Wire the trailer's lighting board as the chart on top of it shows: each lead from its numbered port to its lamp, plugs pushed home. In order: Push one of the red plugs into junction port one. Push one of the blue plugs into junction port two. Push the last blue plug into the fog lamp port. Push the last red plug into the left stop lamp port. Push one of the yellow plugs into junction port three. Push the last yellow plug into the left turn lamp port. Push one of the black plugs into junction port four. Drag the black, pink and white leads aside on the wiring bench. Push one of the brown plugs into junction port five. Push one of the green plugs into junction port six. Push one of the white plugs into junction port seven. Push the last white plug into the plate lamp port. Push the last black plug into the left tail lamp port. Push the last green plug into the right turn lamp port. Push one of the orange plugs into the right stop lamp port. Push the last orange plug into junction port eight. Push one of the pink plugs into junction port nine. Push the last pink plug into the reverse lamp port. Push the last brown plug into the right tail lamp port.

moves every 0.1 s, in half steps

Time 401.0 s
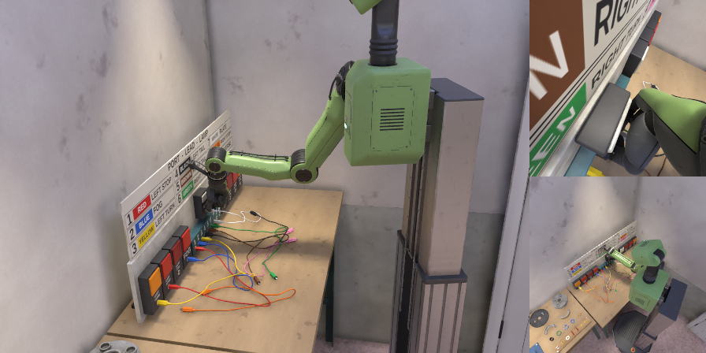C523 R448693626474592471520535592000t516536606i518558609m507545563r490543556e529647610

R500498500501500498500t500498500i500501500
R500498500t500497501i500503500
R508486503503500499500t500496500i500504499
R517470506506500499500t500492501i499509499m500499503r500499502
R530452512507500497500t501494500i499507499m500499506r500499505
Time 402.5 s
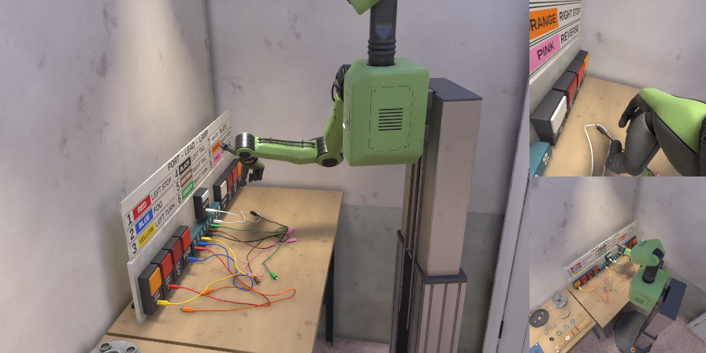C523 R481681657477597510552504586013t517527607i517566608m507544574r490540566e553642634

R537514542511516497500
R521508523
R507500507503502499500
hold
hold
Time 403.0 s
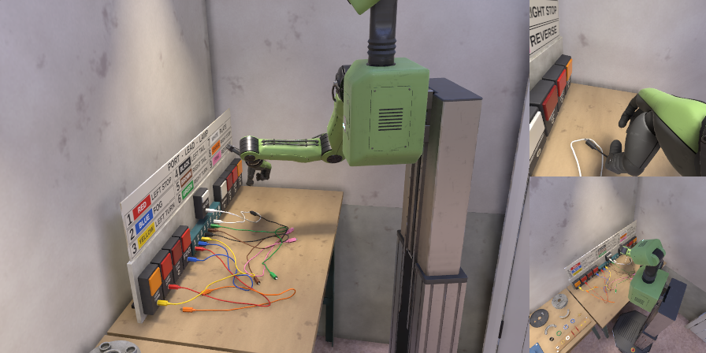C523 R486683663479596516558499582013t517527607i517566608m507544574r490540566e556640637

R500500500
hold
hold
hold
R499500502
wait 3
B498500505
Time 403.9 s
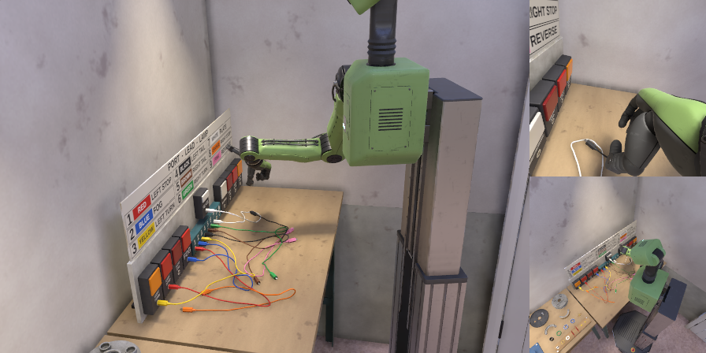C523 R486683664479596516558499582013t517527607i517566608m507544574r490540566e556640637

B493500518
R499498497 B486500536
B479499550
B476499557
B477499556
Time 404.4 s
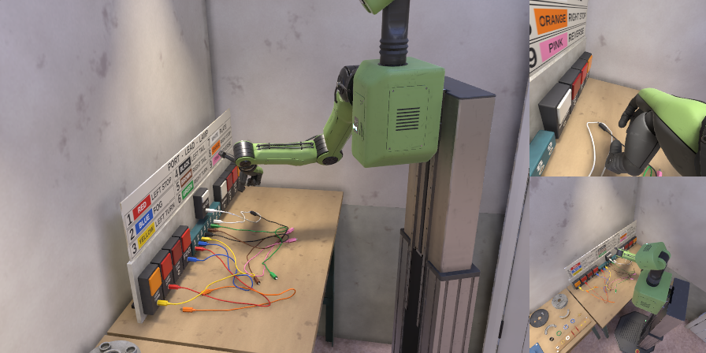C523 R478682649477596513545499589013t517527607i517566608m507544574r490540566e550640632

R500500500 B480499550
B485499537
B492500518
R500502500
hold
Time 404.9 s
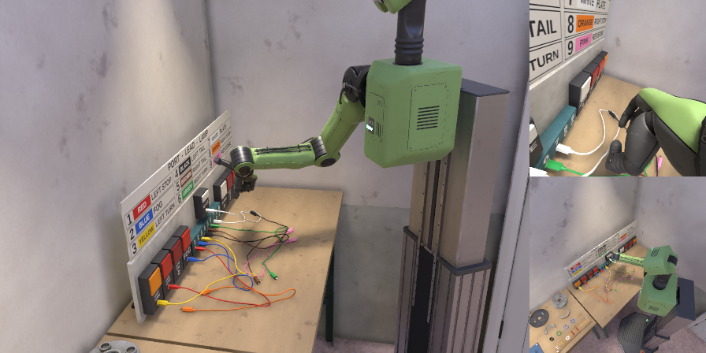C523 R473682637475596510535499594013t517527607i517566608m507544574r490540566e547640629

hold
hold
hold
B500500500
R500506500e500506500
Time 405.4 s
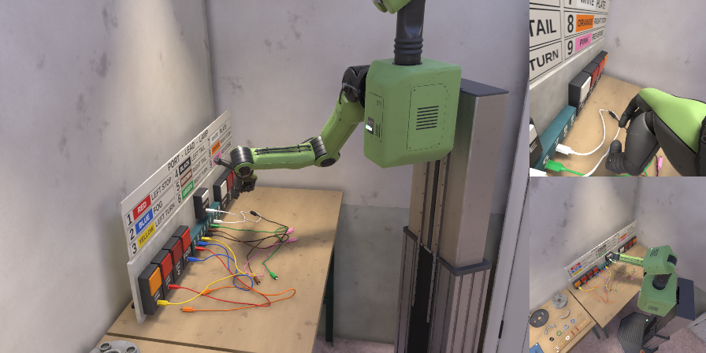C523 R473683637475596510535499594013t517527607i517566608m507544574r490540566e547640629

R500520500e500520500
R500532500e500532500
R500532500e500534500
R498520499e500522500
hold
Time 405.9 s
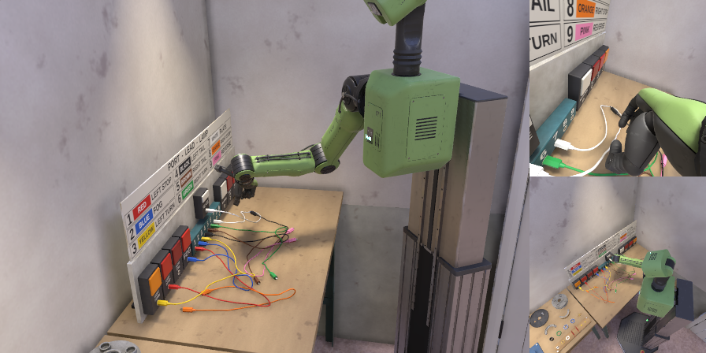C523 R473689637475596510535499594013t517527607i517566608m507544574r490540566e547647629

R501498498
hold
hold
hold
R511510521504508500500
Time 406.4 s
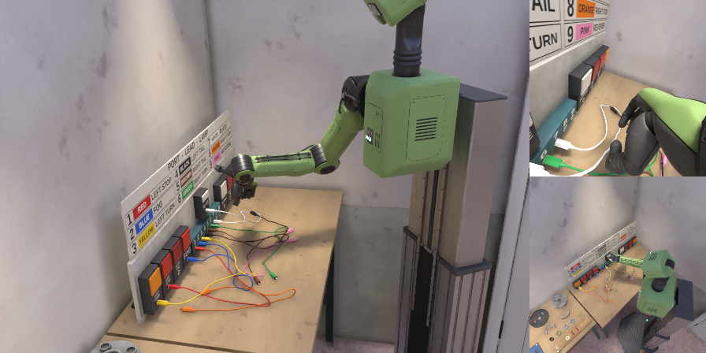C523 R473689637475596511536499593013t517527607i517566608m507544574r490540566e547647629

R522520544509516501500
R531530564512520503500
R538536576514524504500
R542538580515526507500
R539540581515526507500
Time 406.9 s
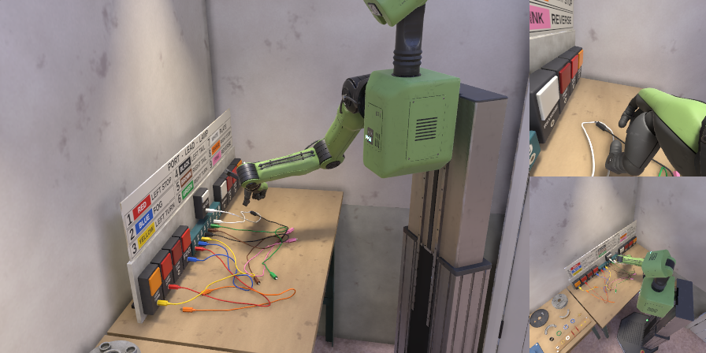C523 R483699657476593528555490583013t517527607i517566608m507544574r490540566e552644634

R535546579512524507500
R534552573507522507500
R524554555501516506500
R511552535498510503500
R501542517494506501500
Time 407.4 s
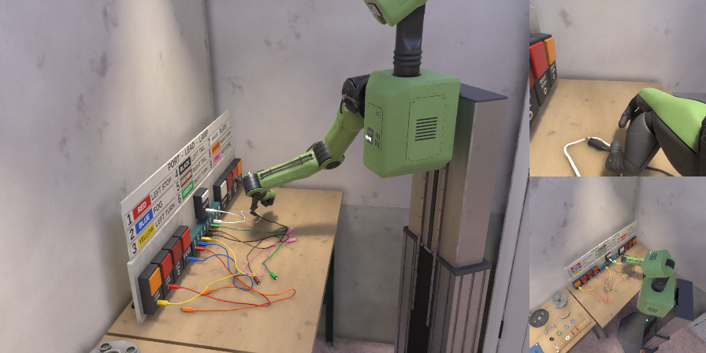C523 R489713673477591534568490573013t517527607i517566608m507544574r490540566e552645633

R497530508494502499500
R497516501
hold
hold
hold
hold
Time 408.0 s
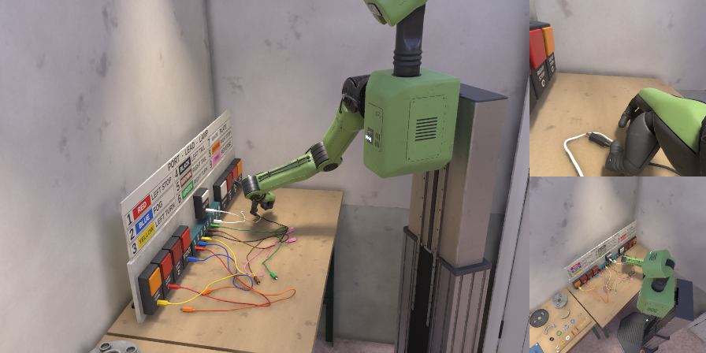C523 R489716673477592532568491573013t517527607i517566608m507544574r490540566e550646631

R491500506499504502500
R484502514499508502500
R479506518496510502500
R478510517494510501500
R483516513494508499500
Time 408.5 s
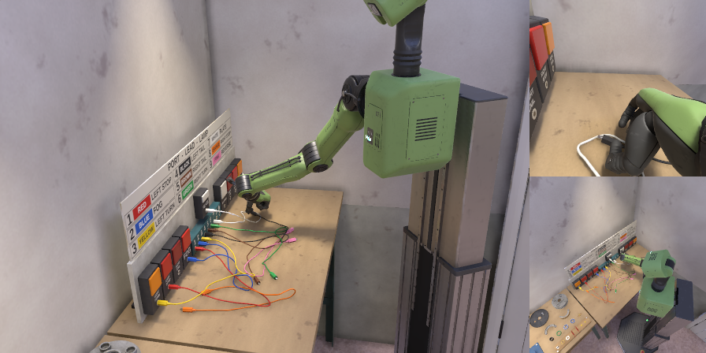C523 R484718677479593531573494568013t517527607i517566608m507544574r490540566e542645629

R490520508490506496500
R497522505490504494500
R500522500492502495500
R501518498493500496500
R501512498495498497500
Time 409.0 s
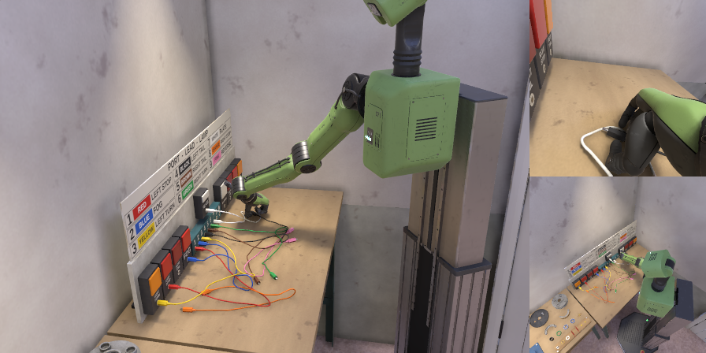C523 R483724678484596524575496566013t517527607i517566608m507544574r490540566e532644624

R500506500497498498500
hold
hold
R502504501t500504500i500496500
R502506501498498499500i500495500
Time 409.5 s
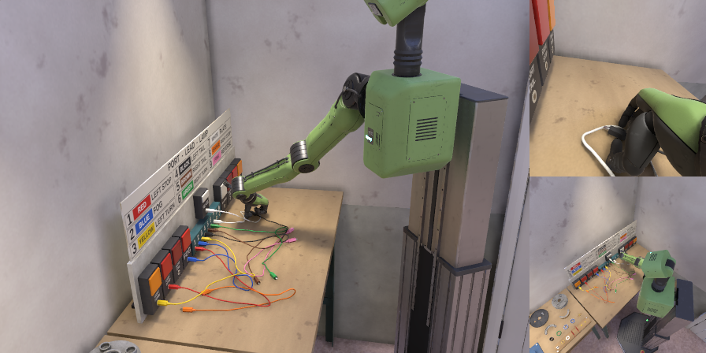C523 R483724677484596522574497567010t517529605i517565608m507544574r490540566e531643623

Ri501495500
Rt501503501i501495500
Rt500502501i500495500
Rt500497501i500495500
Ri501495500
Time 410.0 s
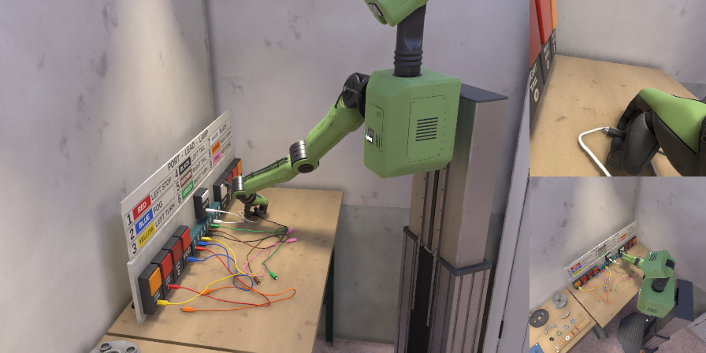C523 R483724677484596522574497568006t518530605i518559608m507544574r490540566e530643623

Ri501494500
R504498500502502501500i501495500
R504492498505502503500i501495499
R503482499508502505500i501494499
R502470501512502507500i501494498
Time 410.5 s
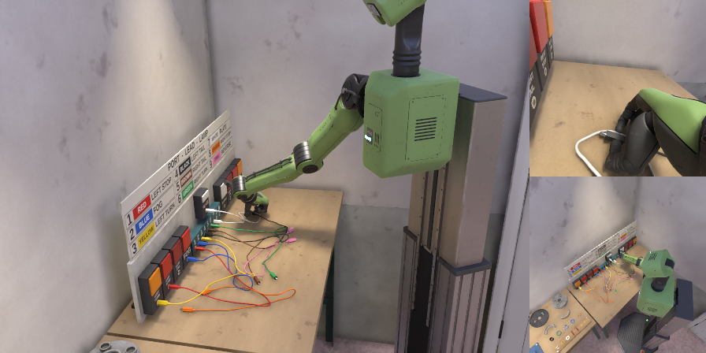C523 R483722678482595527575495566007t518527607i519554609m507544574r490540566e534644625

R502464501512500507500t500501500i500498499
R502466501512498507500t500505498i500496496m500500499r500500499
R500472500509498508500t500509497i501493495m500500497r500500497
R499478497506498506500t501510496i502491494
R501486498503500502500t500508496m500500497r500500497
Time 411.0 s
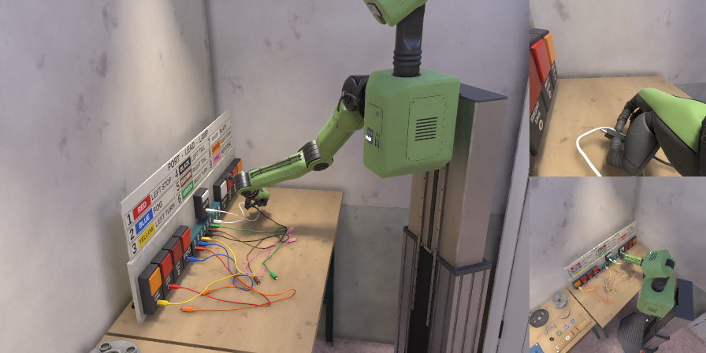C523 R483714678476591535574494567003t519531607i522555609m507544571r490540563e542644630

R501496498502500501500t500508496i501489494m500500497r500500497
R500500500i498490495m500500497
Rm500500497r500500497
R500500500t501508494m500500497r500501497
Rt501509494i495491495m500500497
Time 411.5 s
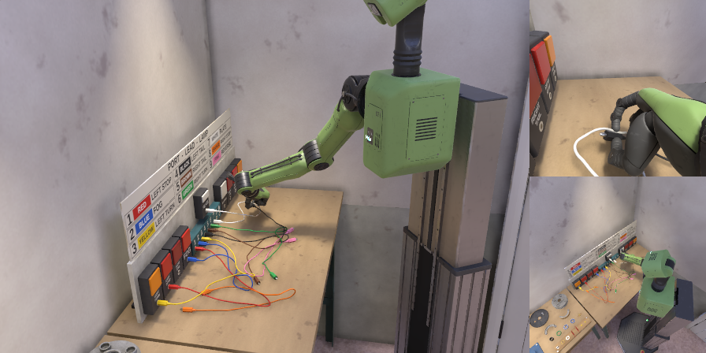C523 R483713678475590535574495567001t517532609i526552608m507544567r490541559e543644630

R499500497500498500500m500500497r500501497
R501504487497494501500
R503512473497490501500i500488493m500501498r500501498
R505520465494484501500
R505528465493482500500
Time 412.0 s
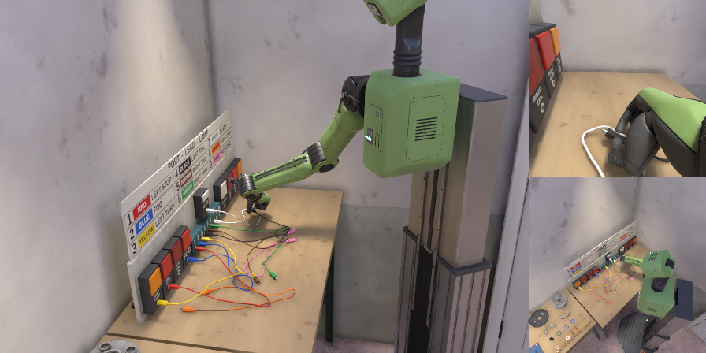C523 R484717672472591530568497574002t517532608i519554609m507545563r490542556e547646630

R506528475494480501500
R503524488494480501500
R500514496497486501500
hold
R501500498
hold
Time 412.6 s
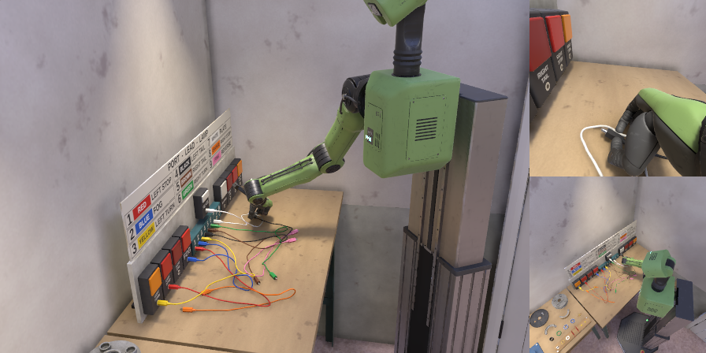C523 R484721669468592523559500581002t517532608i519554609m507545563r490542556e551647630

Rt501508495r500501500
R500500500t501505495i502494495m500500502r500500502
Rt501499497i500505497m500497504r500498506
Rt500495498i499513498m500499506r500498507
Rt499493499i498513499m499500506
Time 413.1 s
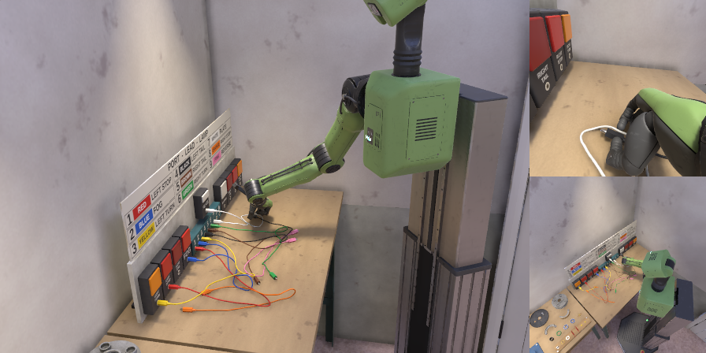C523 R484721669468592523559500581008t518529606i518562607m507543568r490541562e551647630

Ri498511501m499500506r500499505
Rt500498500i499504500m500500505
Ri500500501
Ri500499500
Ri500499500
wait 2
R500498500
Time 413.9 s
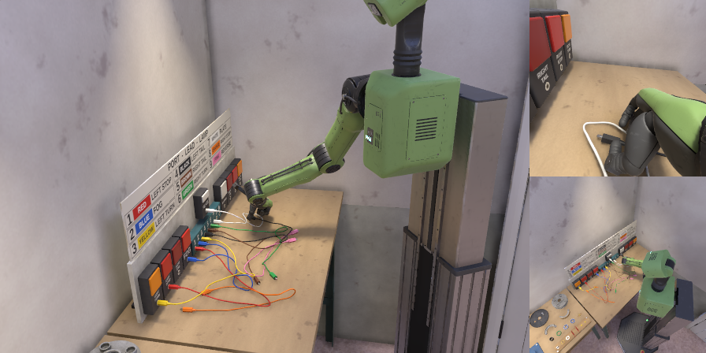C523 R484721669468592523559500581014t518526606i517568608m507543574r490540566e551647630

R500488500503500499500
R501478498
R511474490504500500500
R523476482504500500500
R528484482
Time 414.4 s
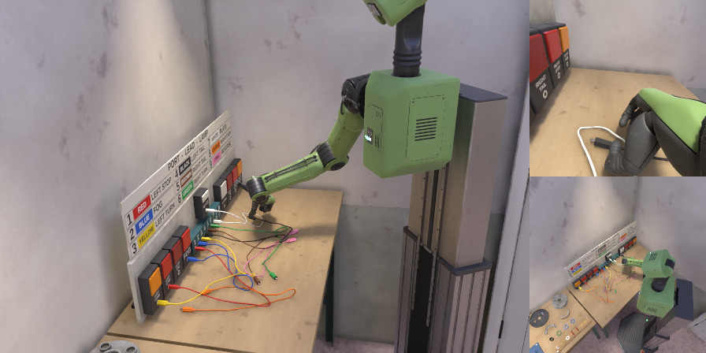C523 R487716667468591527559497581014t518526606i517568608m507543574r490540566e555646633

R524492484502500501500
R513498491
hold
hold
hold
R501500498
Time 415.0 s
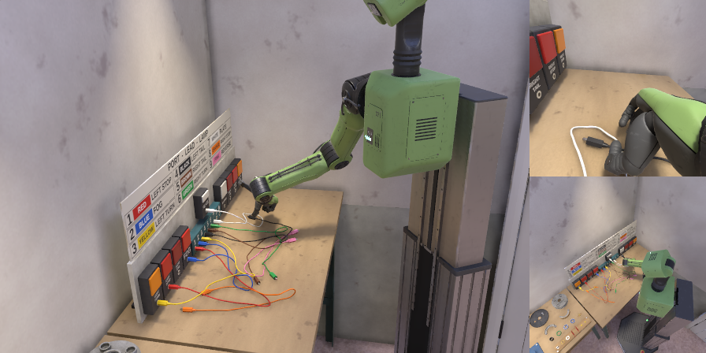C523 R490715665468591527559496581014t518526606i517568608m507543574r490540566e558646634

R497500501499498497500t500501500i500499500
R488502504498494496500t500503499i501497499m500500499r500500499
R479504508498492496500t500501500i500499500m499500500r500501500
R475504510497492493500t500503499i501497499m500500499r500500499
R475506510497492493500t500502501i500498501m500500501r500500501
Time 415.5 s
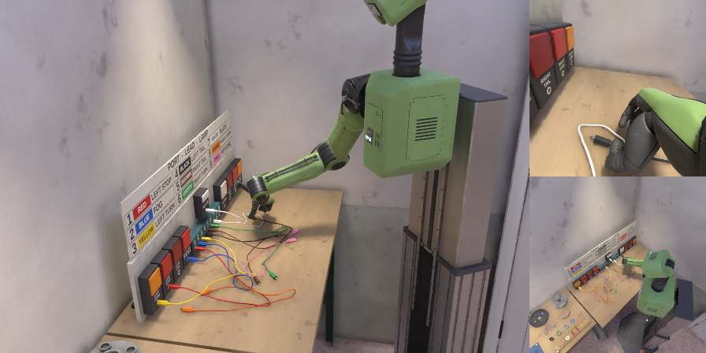C523 R486716667470592524554496584012t518528606i518566607m506543573r490540566e555646633

R478510510495494492500t500501500i500498500r501500500
R483516508495496492500t500504499i500496499m500500498r500500498
R490522505495496492500t500500499i500499500m500501500r500500501
R496524502494498494500t500500501i500501501m500500501r500500501
R500522500494500494500t500499501i500502501
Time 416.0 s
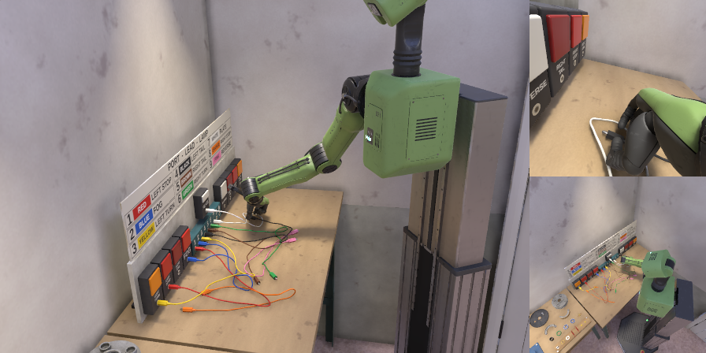C523 R482721669476595518550496586008t518530605i518563608m506544573r490540566e548647629

R501518498496500495500
R501514498498500496500
R500508500
R500504500498500499500
hold
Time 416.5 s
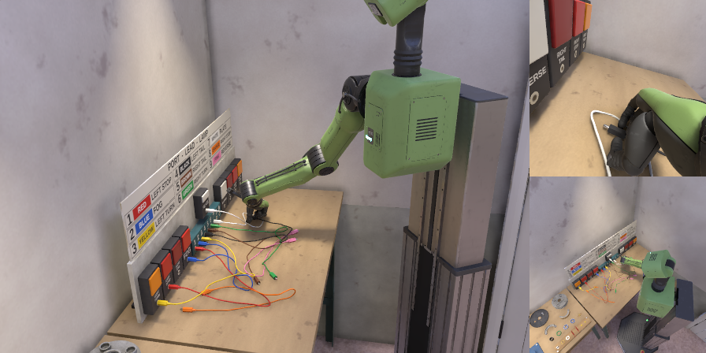C523 R482724668479596516550497586008t518531606i518565608m506543574r490540566e546648627

Rt500499501
hold
Rt500504501i500495500
R502506501
R502506501499500497500i500495500
Ri501495500
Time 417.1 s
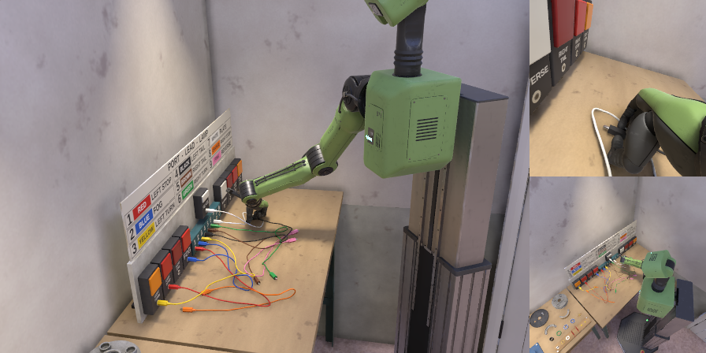C523 R482724668479597516550497586003t518534606i518561608m506543574r490540566e545648627

Rt500500501i500499500
Rt500500499i501497498m500500499r500500499
Rt500504498i501494497m500500497r500500497
Rt500506497i501491496
R503502502i501492497m500500497r500500497
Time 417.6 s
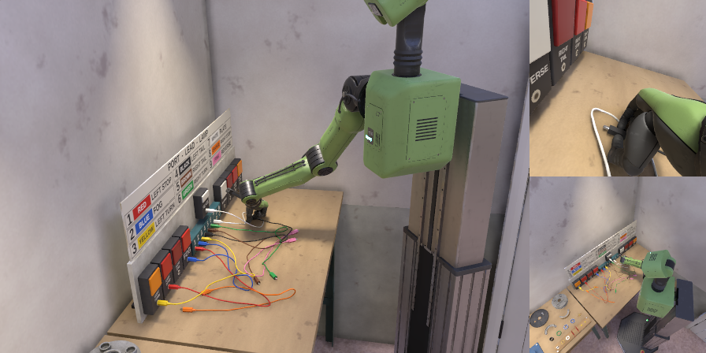C523 R482724668480597516550497586001t518534605i518558607m506543572r490540564e545648627

R504496500502500504500m500500497r500500497
R504486500504500505500t500506498m500500497
R502476501506500506500t500507498i501493497m500500497r500500497
R499468502506500509500t501505499i501495498m500500497r500500497
R500466500508500510500t501503499i501497499m500500497
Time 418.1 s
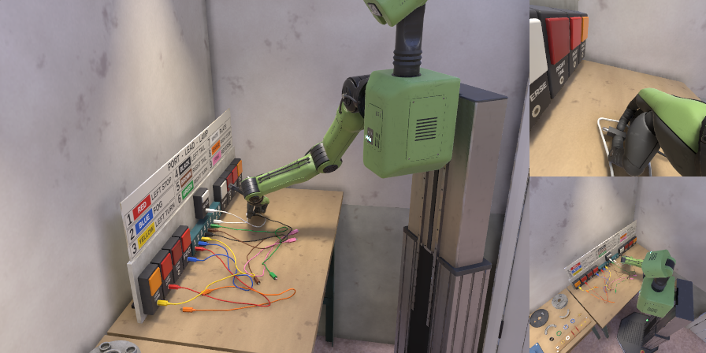C523 R482719669474594520550496586001t517534606i518557607m507543567r490540559e549647630

R501468498506500509500m500500497r500501498
R500472500505500508500m500501498
R500482500r499502499
R501494498502500501500
hold
hold
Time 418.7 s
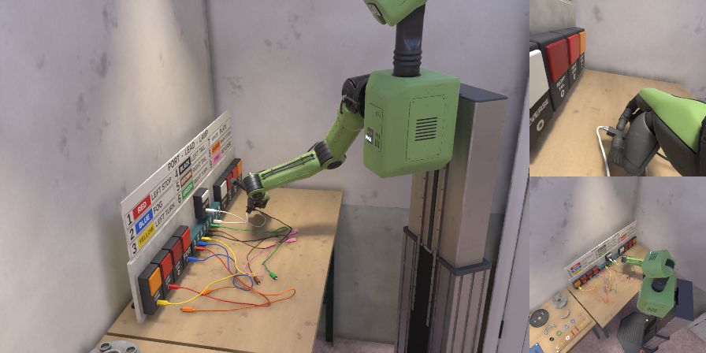C523 R482714668470592523550495586002t518534606i519558608m507544565r489542557e553645634

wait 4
R499498497
hold
R500500500
hold
R493488489499500502500t500506497i500494497m500500501r500500501
R482468468t501509495i501491495
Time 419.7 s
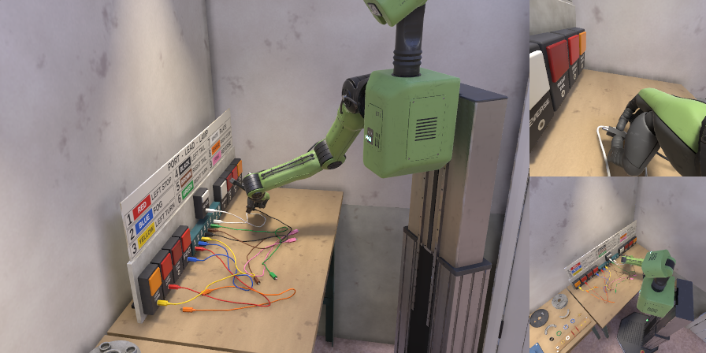C523 R482713667469592523551495586002t518534606i519558608m507544565r489543557e553645634

R472446447500498504500t501510495i502490495m500500499r500500499
R465430428497498508500m500501498
R462426417494498510500t501511495i502490495
R462430410491498511500t501514493i501488493
R466438403488496511500t502516491i501486491r500501499
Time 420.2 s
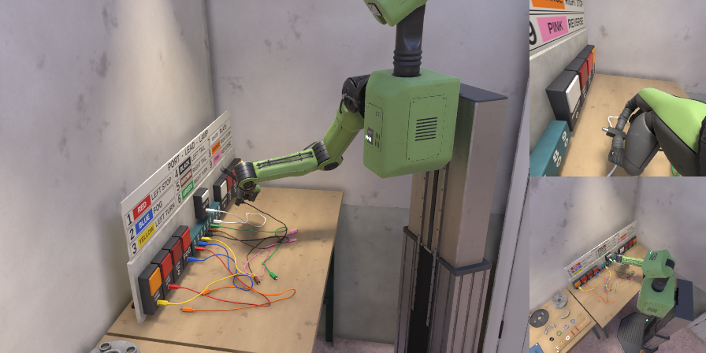C523 R472695648462591519549503587001t517535606i520556607m507545563r489543557e550646632

R469450395483494513500t503518490i501484490
R471462392478494512500t504520488i501483489
R473472389476492511500t504521486i502481487m500500499
R473484384475490510500
R475494383473490509500t504517490i504484490
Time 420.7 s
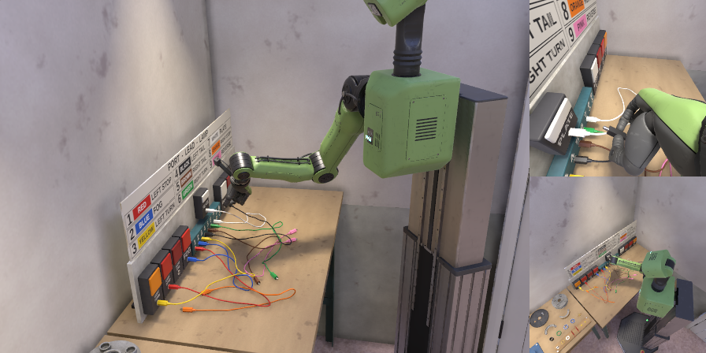C523 R464685617451587498542525587000t517535606i519557608m507545563r489543556e545652619

R475502383472488506500t503513493i503488493m500500499r500500499
R475510383472486504500t502509495i502491495
R476518384473486502500
R476526384474486500500
R475536385475484498500t501511494i502490493m500500501r500500501
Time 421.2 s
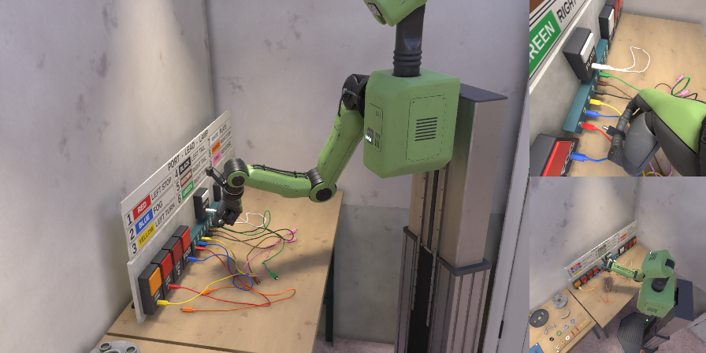C523 R457688585451582470530548582001t518535606i519557608m507545562r489543555e540659598

R474548391477484495500
R472562402482484496500t501513493i502488492
R467576413484486495500t501515492i503486491
R462578433489490495500t502517490i503484489
R456568461494494499500t502519488i503482487
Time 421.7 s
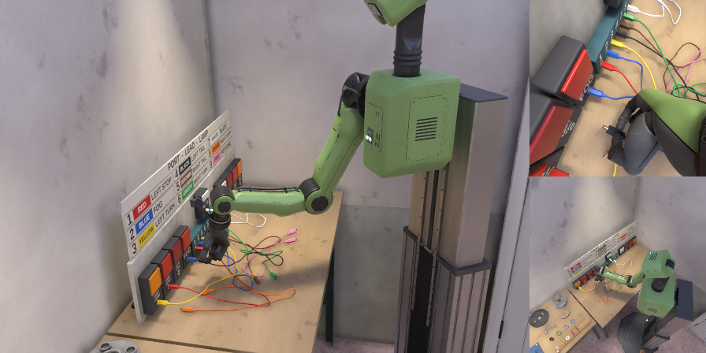C523 R449706559460577451522560577001t518535606i519557608m507545563r489543556e534659580

R456548484t503521487i504480486
R460526503
R473510509
R490504508
Rt502519488i504482487
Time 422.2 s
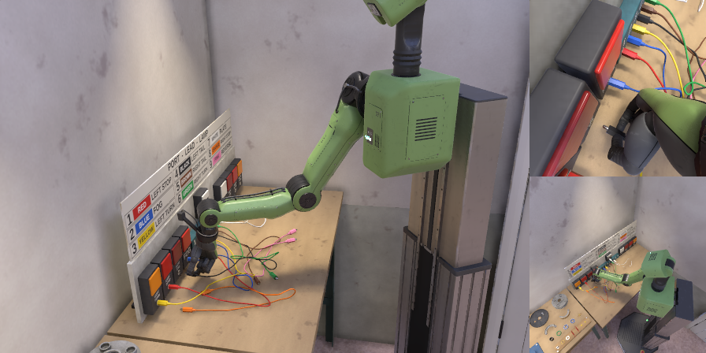C523 R440713557461577450521561576000t518536606i518557608m507545563r489543556e526654577

R501500503t501515491i503485490m500500499r500500499
Rt500510494i502489493
R493498503503494499500t501509495i502490494
R482494505506484494500
R477494507506482494500t501509495
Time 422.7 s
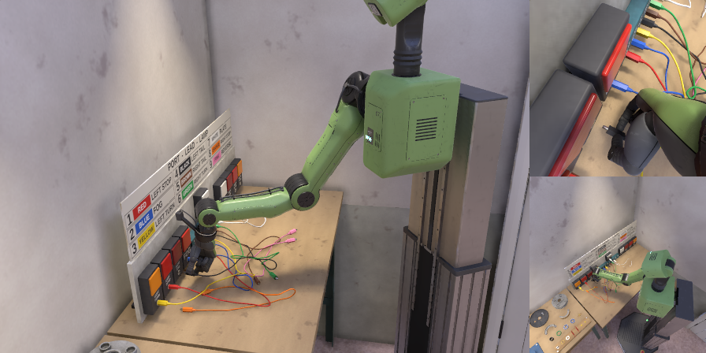C523 R439712558465579449518559579001t518535606i519557608m507545562r489543555e524653577

R481496504504490498500
R488498504
R491498504
R492498502
R489498503t501512494i501488492m500500501r500500501
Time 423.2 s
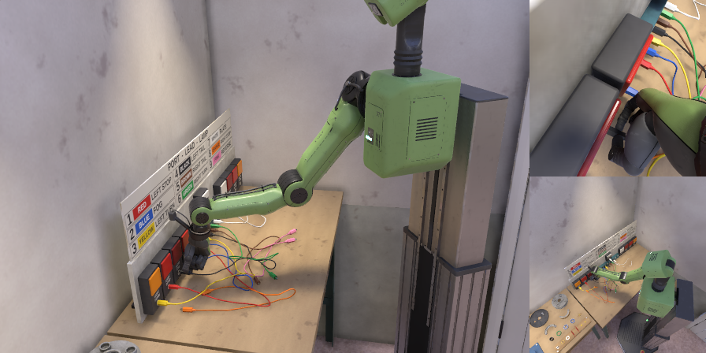C523 R436712559468580449515557581001t517535606i520557608m507545562r489543555e520650576

R487498501500500500500t502514493i501486491
Rt503516491i502484489
R490498501t505518490i504482487
Rt505520488i504481485
Rt505521487i504480484
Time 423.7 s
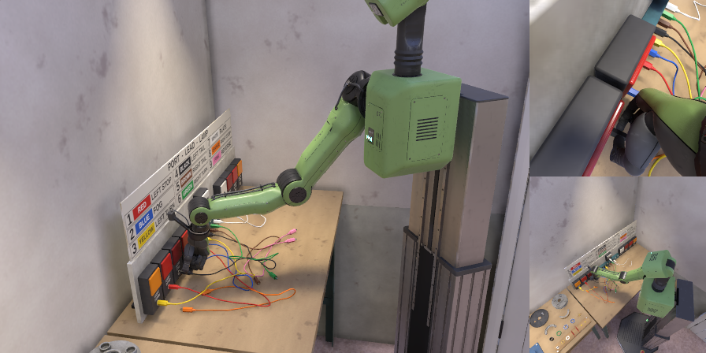C523 R435712559468580449515557581001t515535606i518557608m507545563r489543556e519649576

hold
hold
R501498498
R509500496
R515502495
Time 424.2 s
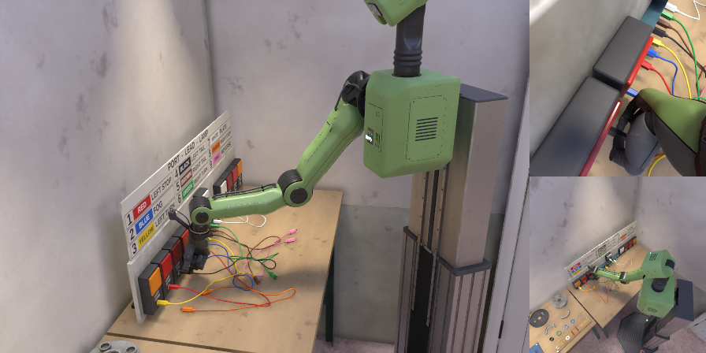C523 R436712559468580449515557580001t516535606i519557608m507545563r489543556e520650576

R518500495t505517491i504483488
R515498495t504512494i503487491m500500499r500500499
R511500497t503509496i502490493
R506500499500500500500
hold
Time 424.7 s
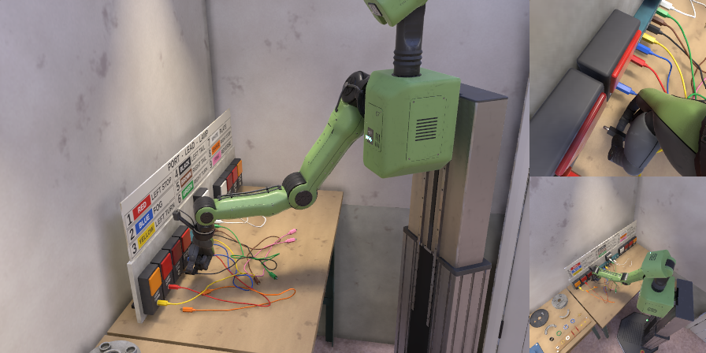C523 R439712558468580449515558580001t518535606i518557608m507545562r489543555e523653577

hold
hold
hold
R493502500500496500500
R485502502501494498500
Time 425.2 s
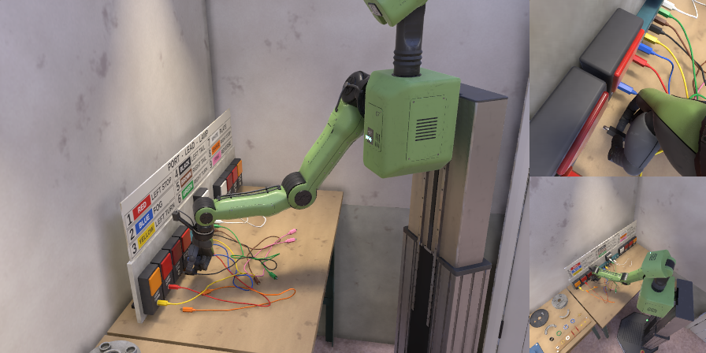C523 R438712558469580448514557581001t518535606i518557608m507545562r489543555e523652577

R483500504
R486500503
R489500503
R491498504
R492498502500500500500
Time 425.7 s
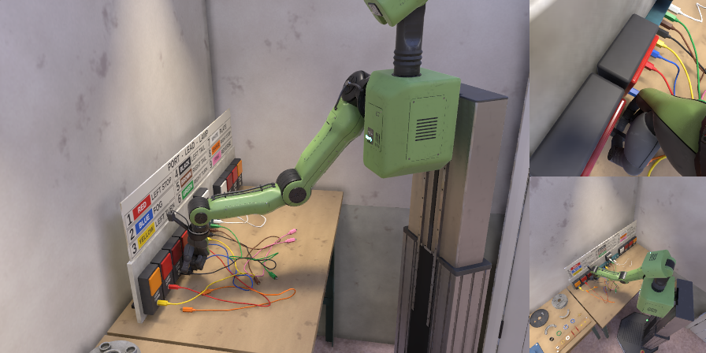C523 R435712559470580449513557581001t518535606i518557608m507545562r489543555e519649576

R490500501t502512494i503488492m500500501r500500501
R490500501t502514493i503486491
R492498502t502516491i503484489
Rt503518489i504483487
Rt503520488i504481485
